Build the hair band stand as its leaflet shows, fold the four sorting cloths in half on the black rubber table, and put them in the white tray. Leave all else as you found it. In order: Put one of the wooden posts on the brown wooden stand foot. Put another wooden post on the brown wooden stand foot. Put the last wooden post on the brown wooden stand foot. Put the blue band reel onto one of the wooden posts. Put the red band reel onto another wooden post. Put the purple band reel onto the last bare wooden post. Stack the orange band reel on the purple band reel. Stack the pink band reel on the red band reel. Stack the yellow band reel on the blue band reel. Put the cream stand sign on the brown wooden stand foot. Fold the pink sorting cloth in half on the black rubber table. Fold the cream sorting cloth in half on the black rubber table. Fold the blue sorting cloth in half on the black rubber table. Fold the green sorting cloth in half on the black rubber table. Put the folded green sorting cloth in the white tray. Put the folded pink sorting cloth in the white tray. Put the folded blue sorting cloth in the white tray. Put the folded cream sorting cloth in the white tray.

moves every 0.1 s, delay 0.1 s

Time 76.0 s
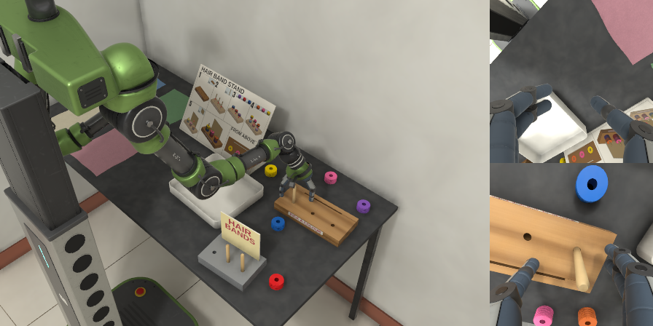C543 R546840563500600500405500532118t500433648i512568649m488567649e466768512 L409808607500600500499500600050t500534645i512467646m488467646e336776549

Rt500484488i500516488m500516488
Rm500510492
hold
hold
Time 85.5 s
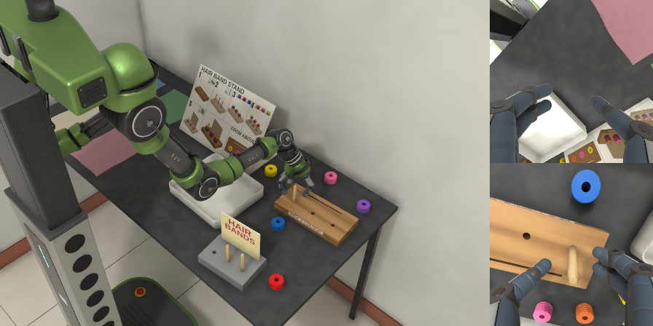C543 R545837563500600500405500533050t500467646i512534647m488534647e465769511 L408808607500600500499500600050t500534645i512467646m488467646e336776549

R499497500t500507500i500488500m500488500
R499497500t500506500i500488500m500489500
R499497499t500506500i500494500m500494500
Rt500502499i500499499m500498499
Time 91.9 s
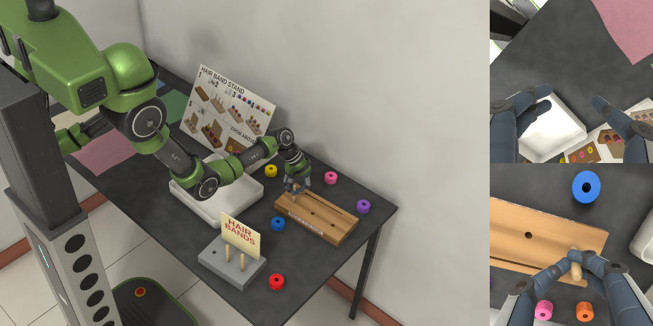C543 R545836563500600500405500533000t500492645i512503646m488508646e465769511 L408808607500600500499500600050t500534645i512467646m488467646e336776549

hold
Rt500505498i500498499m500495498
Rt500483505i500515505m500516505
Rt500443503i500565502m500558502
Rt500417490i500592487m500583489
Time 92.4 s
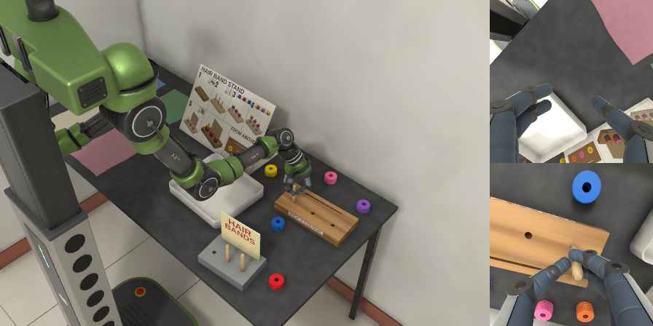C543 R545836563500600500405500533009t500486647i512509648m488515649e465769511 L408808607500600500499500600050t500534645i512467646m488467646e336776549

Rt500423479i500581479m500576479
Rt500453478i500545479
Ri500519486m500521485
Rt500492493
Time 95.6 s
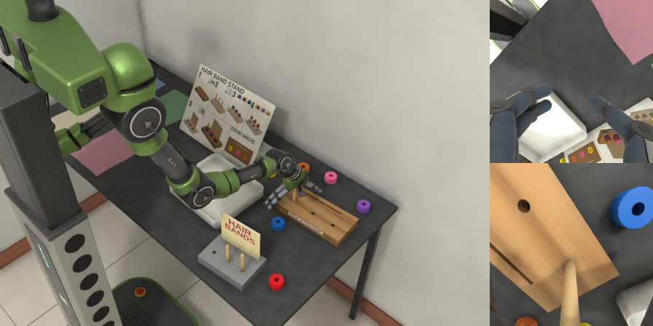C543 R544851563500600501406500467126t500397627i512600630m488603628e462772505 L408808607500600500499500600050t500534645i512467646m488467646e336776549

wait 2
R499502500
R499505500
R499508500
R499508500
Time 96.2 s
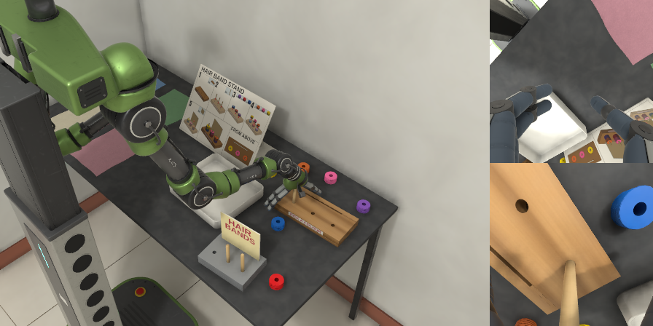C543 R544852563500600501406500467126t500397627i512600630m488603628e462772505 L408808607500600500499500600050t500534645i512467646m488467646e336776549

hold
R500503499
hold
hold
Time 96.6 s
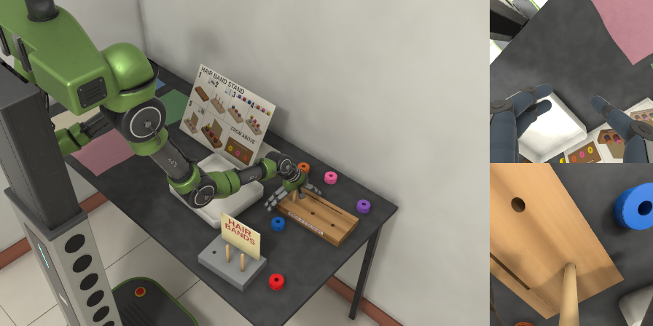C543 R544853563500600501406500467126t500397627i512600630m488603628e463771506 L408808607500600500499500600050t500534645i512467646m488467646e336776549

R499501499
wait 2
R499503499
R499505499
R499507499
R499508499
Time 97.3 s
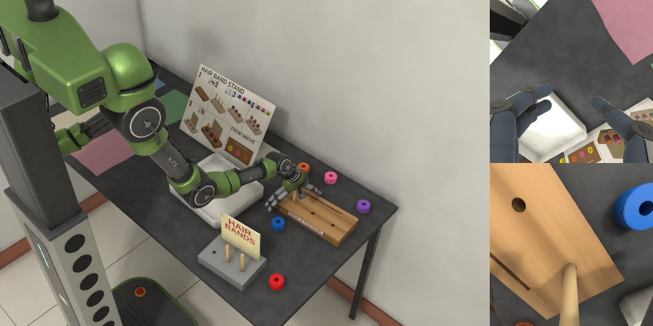C543 R544854563500600501406500467126t500397627i512600630m488603628e463771506 L408808607500600500499500600050t500534645i512467646m488467646e336776549

R498509498
hold
hold
hold
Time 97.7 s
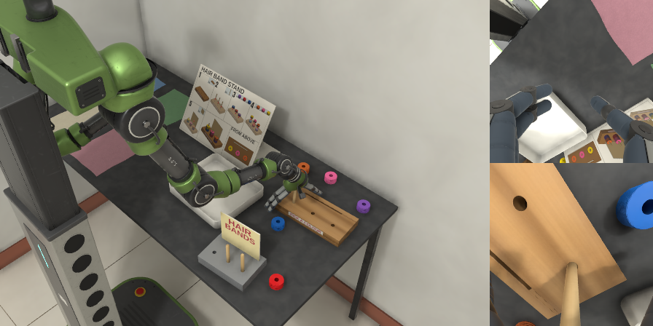C543 R544854564501600501406501467126t500397627i512600630m488603628e464771506 L408808607500600500499500600050t500534645i512467646m488467646e336776549

R497510497
R497512497
R497514497
R497516497499500501500
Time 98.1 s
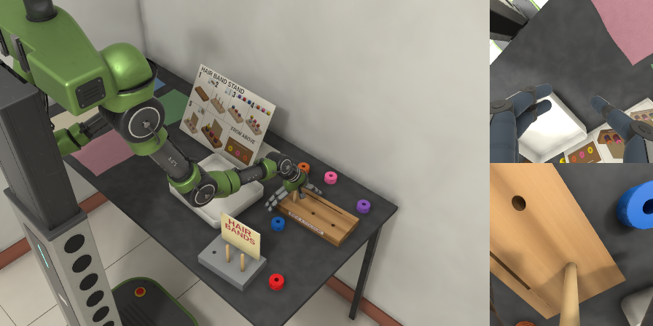C543 R544854564501600501406501467126t500397627i512600630m488603628e464771506 L408808607500600500499500600050t500534645i512467646m488467646e336776549

hold
hold
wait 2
R496515495
R496514495t500501501m500499501
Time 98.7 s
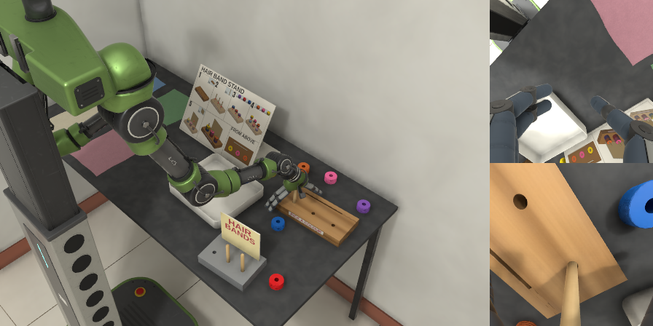C543 R545854564501600501406502467126t500397627i512600630m488603628e464770507 L408808607500600500499500600050t500534645i512467646m488467646e336776549

R496511495
R496509496i500501500
R496505496i500501499
R497502497i500499501
R497498497t500502501i500497502m500498501
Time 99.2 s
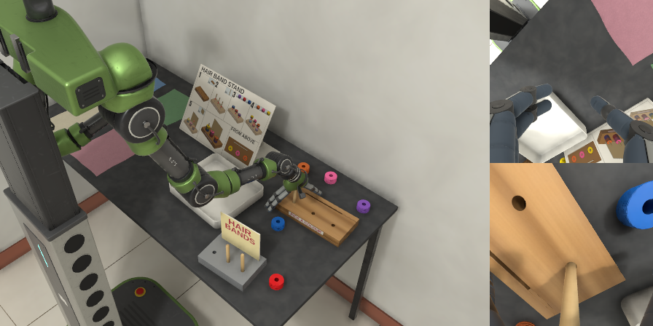C543 R544854564501600501406501467126t500398627i512601629m488602629e464771506 L408808607500600500499500600050t500534645i512467646m488467646e336776549

R498495497i500499501
R498493498i500499501m500499501
R499492498t500504504i500496503m500497503
R499492499t500499500i500499500m500499500
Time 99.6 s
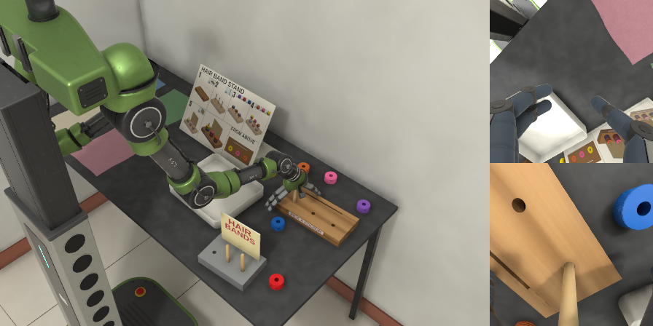C543 R544853563500600500406500467126t500400629i512600631m488600630e463772506 L409808607500600500499500600050t500534645i512467646m488467646e336776549

R499492499t500500499i500502499m500501499
R499492500t500502501i500502499m500501499
R499493500500501500500t500501500i500497502m500497502
R499493500500503500500t500505503i500496502m500495503
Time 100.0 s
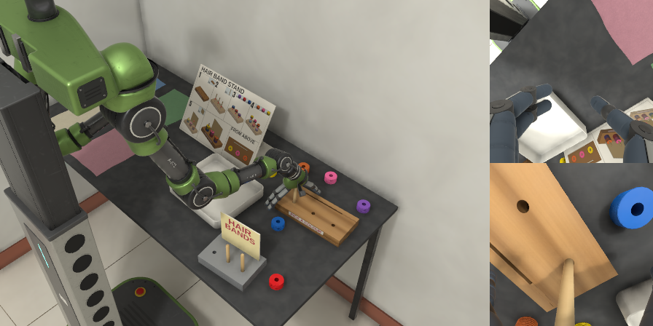C543 R544850563500600500406500467126t500401630i512600631m488600630e462772505 L408808607500600500499500600050t500534645i512467646m488467646e336776549

R500493499500505500500t500509506i500493503m500491505
R500493499500507500500t500511507i500489506m500489507
R500492499500508500500t500502502i500499501m500498501
R500492499500509500500t500502502i500498501m500499501
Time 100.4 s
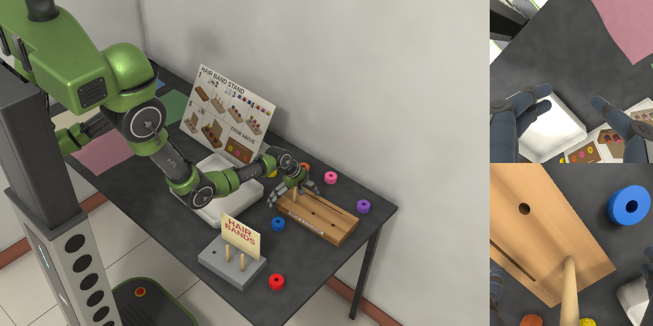C543 R544848563500600500404500472126t500410636i512590636m488590637e462772505 L408808607500600500499500600050t500534645i512467646m488467646e336776549

R499492499500509499500t500507505i500492505m500492505
R499492499500509500500t500513509i500486510m500487509
R499493499500509500500t500513508i500488508m500487508
R500492500500509500500t500513505i500488506m500488506
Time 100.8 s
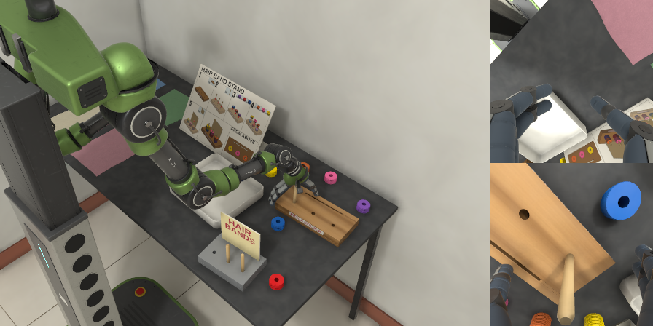C543 R544846563500600501402500481126t500418642i512583642m488582642e462772505 L408808607500600500499500600050t500534645i512467646m488467646e336776549

R500492500500508500500t500514503i500485504m500487504
R500492500500508500500i500488502m500489502
R500492499500508500500t500508500i500488501m500490501
R500492499500509500500t500510500i500488500m500488500
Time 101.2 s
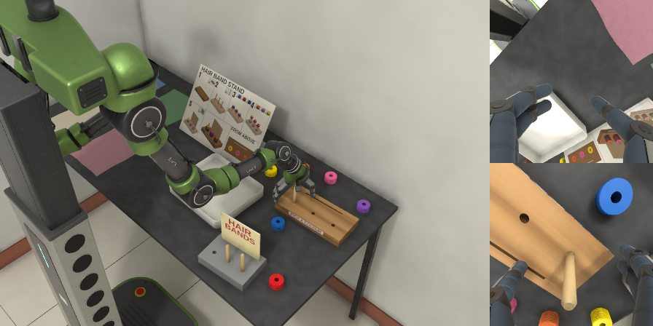C543 R544844563500600501400500491117t500433646i512567647m488568647e462772506 L408808607500600500499500600050t500534645i512467646m488467646e336776549

R500493499500509500500t500502500i500499500m500499500
R500493499500509500500t500506501i500496501m500496501
R500494500500509500500t500505500i500494500m500495500
R500494500500509500500t500510500i500489500m500489500
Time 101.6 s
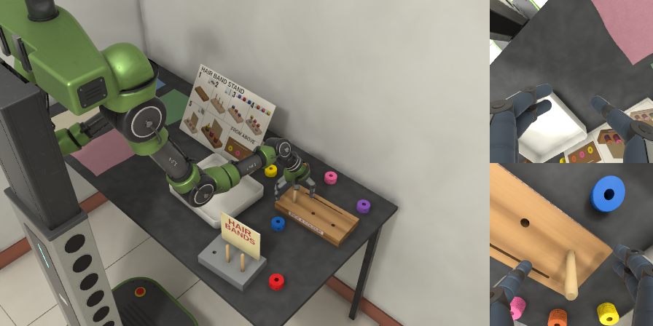C543 R544842563500600501400500500105t500439646i512561647m488562647e462771507 L408808607500600500499500600050t500534645i512467646m488467646e336776549

R500494500500508500500t500509499i500490499m500490499
R499494499500508500500t500510499i500489499m500490499
R499494499500508500500t500511500i500488500m500489500
R499494499499509500500t500512500i500487500m500488500
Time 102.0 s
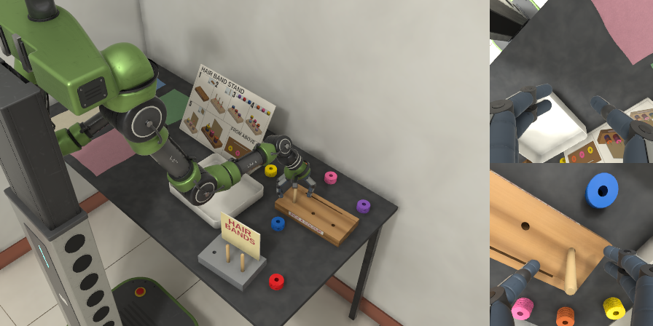C543 R545840563500600501400500509080t500451645i512548646m488549646e463771508 L408808607500600500499500600050t500534645i512467646m488467646e336776549

R500495499499509500500t500512500i500487500m500488500
R500495499500509500500t500512500i500488500m500488500
R500495499500509500500t500512500i500488500m500488500
R499494500500509500500t500512500i500488500m500488500
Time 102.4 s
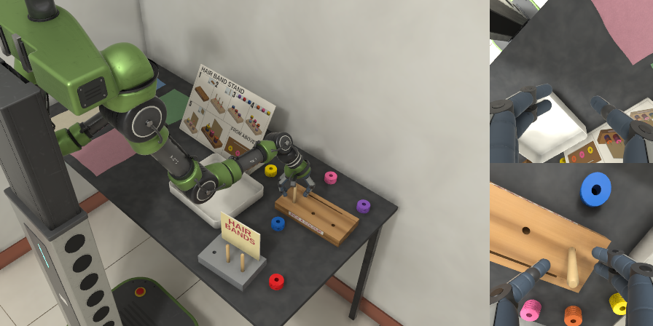C543 R545839563500600500402500519052t500465646i512533646m488535647e464770509 L408808607500600500499500600050t500534645i512467646m488467646e336776549

R499494500500508500500t500512500i500488500m500488500
R500494500500508500500t500511500i500490500m500488500
R500495499500507500500t500506500i500495500m500489500
R500496499500505500500t500505500i500495500m500495500
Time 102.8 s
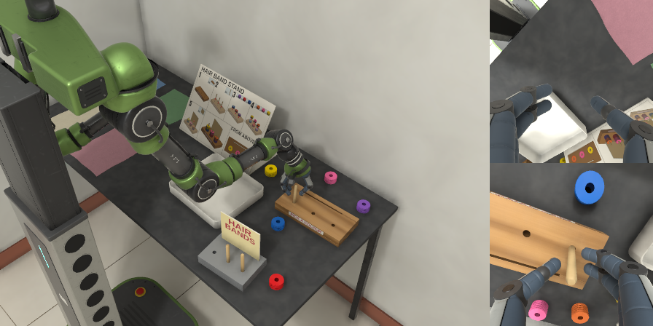C543 R545837563500600500404500528025t500479646i512520647m488522647e464770510 L408808607500600500499500600050t500534645i512467646m488467646e336776549

R499497499500504500500t500502500i500499500m500499500
R499498499t500505498i500496499m500498499
Rt500501500i500498500m500498500
Rt500503499m500497499
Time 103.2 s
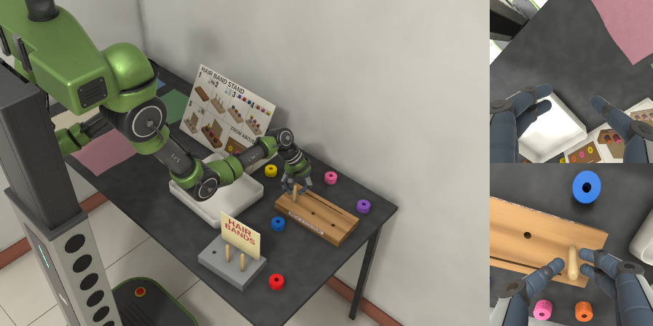C543 R545836563500600500405500532017t500483645i512517646m488518646e465769510 L408808607500600500499500600050t500534645i512467646m488467646e336776549

Rt500505499i500497499m500496499
Rt500499500i500500501m500499500
Rt500498501m500501501
Ri500501501
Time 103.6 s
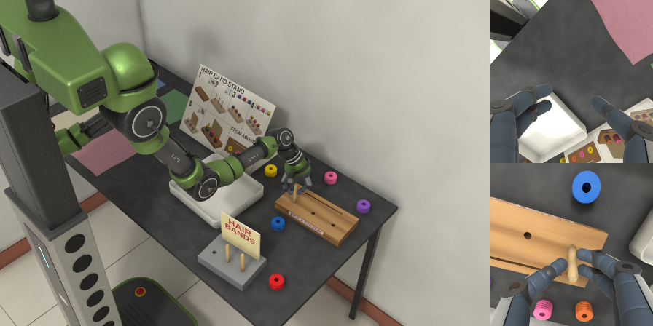C543 R545836563500600500405500532013t500485645i512515646m488515646e465769511 L408808607500600500499500600050t500534645i512467646m488467646e336776549

hold
hold
hold
Rt500501500i500498500m500499500
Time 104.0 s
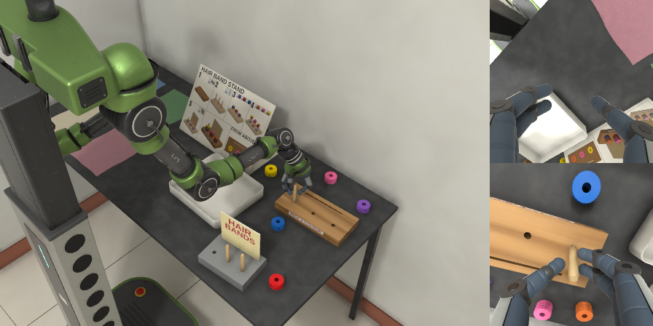C543 R545836563500600500405500532016t500483646i512516647m488516647e465769510 L408808607500600500499500600050t500534645i512467646m488467646e336776549

Rt500505500i500494500m500495500
hold
Rt500505500i500494500m500494500
Rt500505500i500494500m500494500
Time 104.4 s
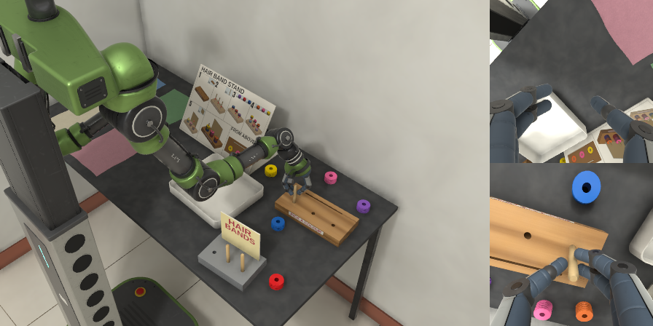C543 R545836563500600500405500532008t500487646i512511647m488512647e465769510 L408808607500600500499500600050t500534645i512467646m488467646e336776549

Rt500505500i500494500m500494500
Rt500502499i500498499m500498499
Rt500504497i500497497m500496497
Rt500505496i500497497m500496497
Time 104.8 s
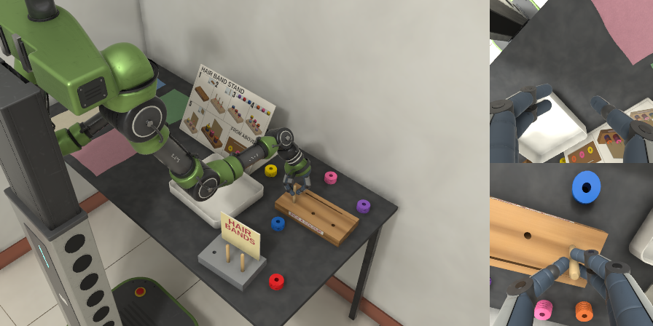C543 R545836563500600500405500532002t500490646i512507647m488509647e465769510 L408808607500600500499500600050t500534645i512467646m488467646e336776549

Rt500507497i500496498m500494497
Ri500496499m500495498
hold
hold
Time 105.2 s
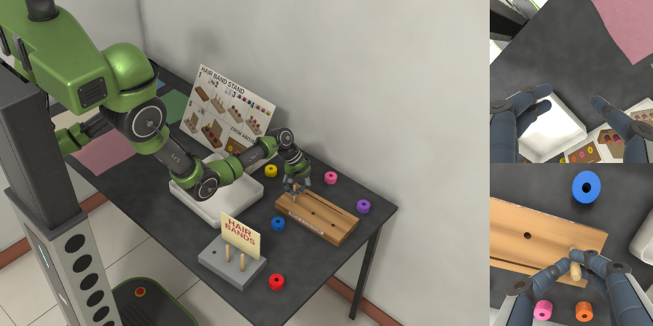C543 R545836563500600500405500532000t500491644i512505645m488509646e465769510 L408808607500600500499500600050t500534645i512467646m488467646e336776549

hold
R499497499
R499496499
R499496499
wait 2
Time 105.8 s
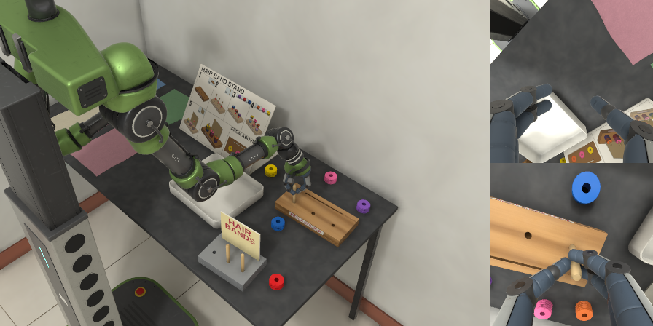C543 R545836563500600500405500532000t500492644i512505645m488509646e465769510 L408808607500600500499500600050t500534645i512467646m488467646e336776549

hold
R500501500
R501503499
R501503499
hold
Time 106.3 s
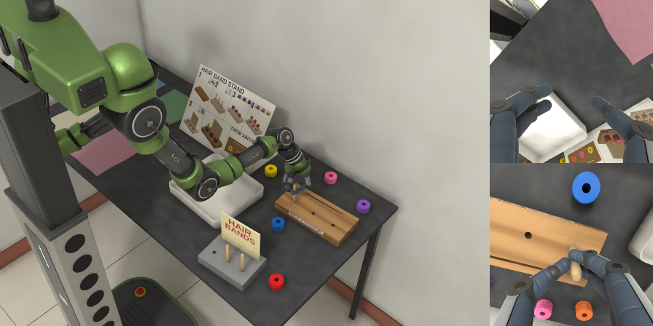C543 R545836563500600500405500532000t500492644i512505645m488509646e465769510 L408808607500600500499500600050t500534645i512467646m488467646e336776549

hold
hold
Rt500504498
Rt500500499i500503500m500499499
Rt500491501i500512501m500507500
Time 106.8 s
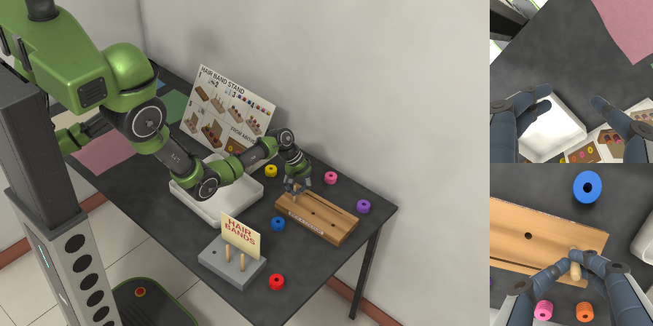C543 R545836563500600500405500532000t500491644i512505645m488509646e465769511 L408808607500600500499500600050t500534645i512467646m488467646e336776549

Rt500486501i500517501m500513500
Rt500486501i500517501m500513500
Ri500513500m500511500
Ri500505500m500504500
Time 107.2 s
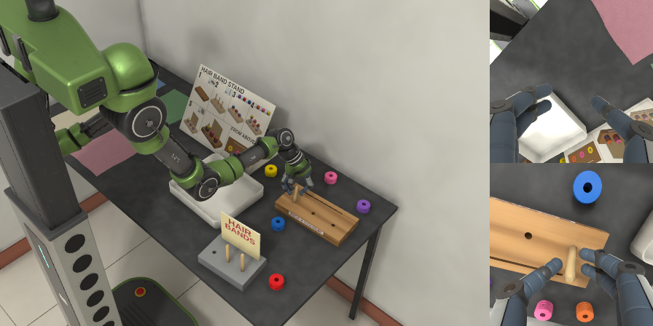C543 R545836563500600500405500532025t500478645i512521646m488521646e465769511 L408808607500600500499500600050t500534645i512467646m488467646e336776549

hold
hold
Ri500499500
hold
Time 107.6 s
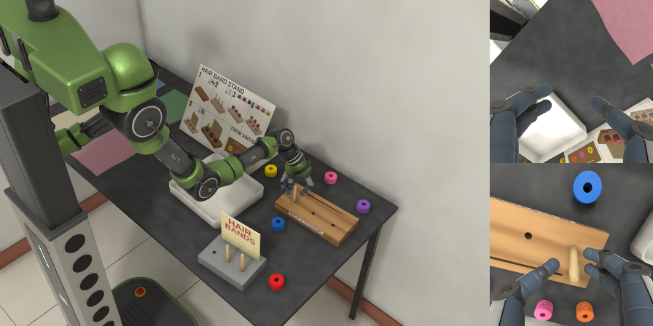C543 R545836563500600500405500532031t500476645i512524646m488524646e465769511 L408808607500600500499500600050t500534645i512467646m488467646e336776549

hold
hold
R499497500
R499493500
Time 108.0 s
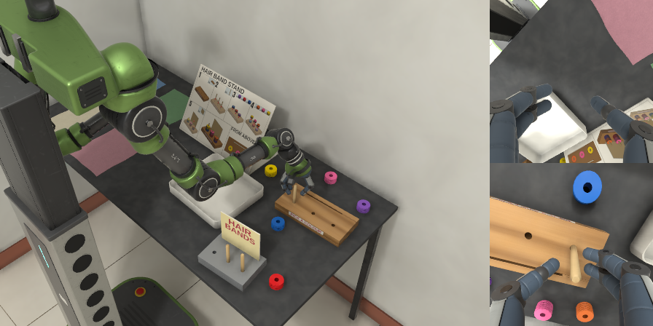C543 R545836563500600500405500532030t500476645i512523646m488524646e465769511 L408808607500600500499500600050t500534645i512467646m488467646e336776549

R499485500
R499478499
R499470499
R498466498
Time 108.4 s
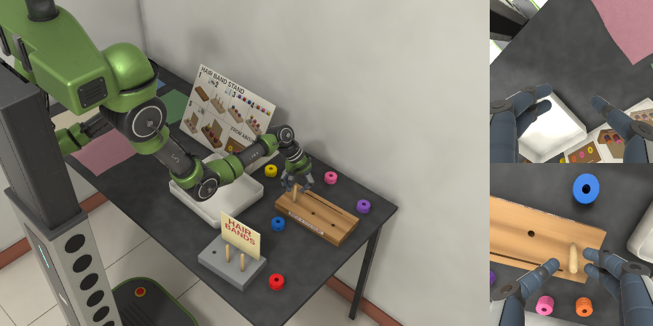C543 R545832563500600500405500532030t500476645i512523646m488524646e465769510 L408808607500600500499500600050t500534645i512467646m488467646e336776549

R495464494
R490466488
R482472479499500500500
R475477470
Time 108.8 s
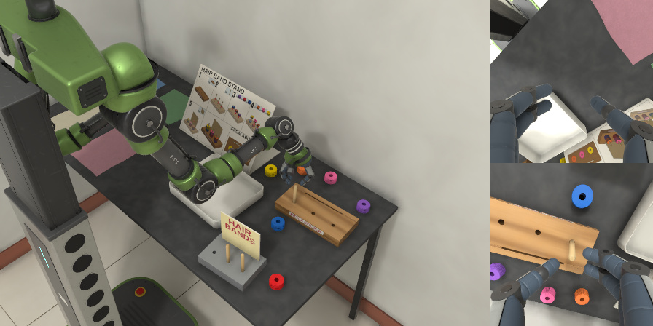C543 R544821561500600500405500532030t500476645i512523646m488524646e463770509 L408808607500600500499500600050t500534645i512467646m488467646e336776549

R468482462
R465483457
R463484455
R462485454
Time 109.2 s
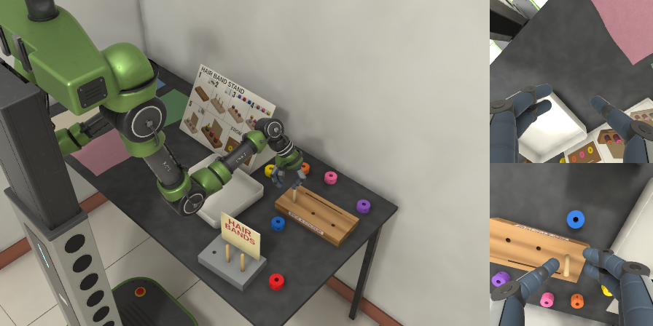C543 R534815550501600500405501532030t500476645i512523646m488524646e455775501 L408808607500600500499500600050t500534645i512467646m488467646e336776549

R461485453
R461485453
R461485454
R461486454
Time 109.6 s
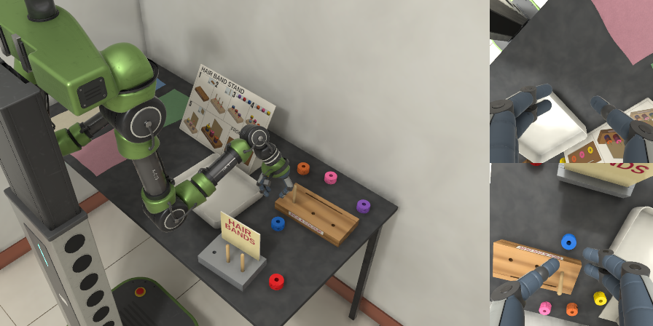C543 R522811535501600500405501532030t500476645i512523646m488524646e443778490 L408808607500600500499500600050t500534645i512467646m488467646e336776549

R460489454
R459492455
R457496456
R457498456
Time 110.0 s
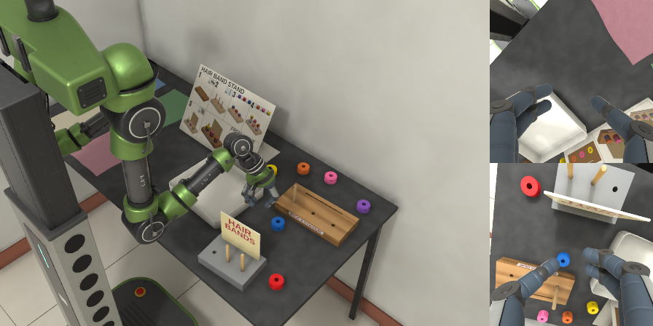C543 R510808521501600500405501532030t500476645i512523646m488524646e429778479 L408808607500600500499500600050t500534645i512467646m488467646e336776549

R456499456
R456499456
R460500460
R470501471
